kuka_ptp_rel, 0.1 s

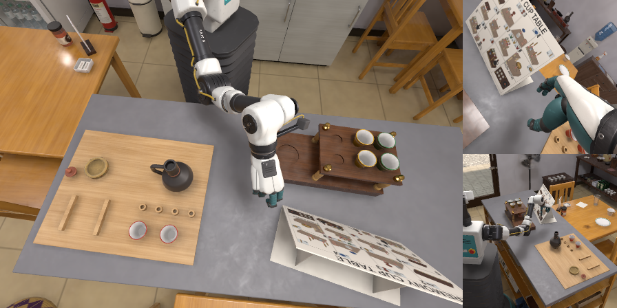R joints 54 31 73 6 -93 23, 583 -527 201, 0 0 -100, 77 -64 0, 65, tips 15 7 124, 24 87 126, 6 87 125, -10 40 66, -21 39 60. Torso joints 348. Base. Camera 582 -726 791, -22 34 -91, 81 58 3

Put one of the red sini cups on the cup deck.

PTP_REL {A1 -0.08, A2 0.08, A3 0.17, A4 0.10, A5 -0.07, A6 0.04}
GRIP(65.0)
SET_base({forward -2.4, left -1.2, turn_left -0.02})
